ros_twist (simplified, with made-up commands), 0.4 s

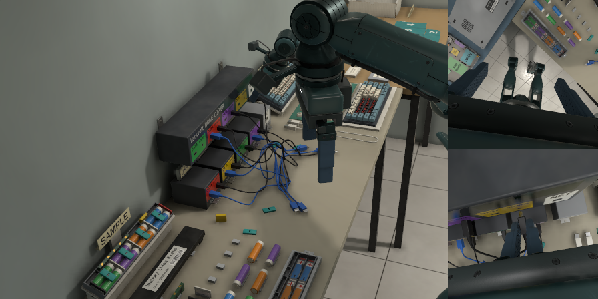R 480 -693 175, 45 -23 -86, -46 -89 0, 11. L 454 102 466, 0 0 -100, 0 -100 0, 110. Base. Camera 602 806 915, -1 -85 -52, -100 6 -7

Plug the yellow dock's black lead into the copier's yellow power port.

right_twist: {linear: {x: 0.031, y: -0.018, z: 0.001}, angular: {x: -0.03, y: -0.05, z: 0.00}}
right_gripper: {position: 0.006}
left_twist: {linear: {x: 0.000, y: 0.000, z: 0.000}, angular: {x: 0.00, y: 0.00, z: 0.00}}
left_gripper: {position: 0.110}
cmd_vel: {linear: {x: 0.000, y: 0.000}, angular: {z: 0.000}}
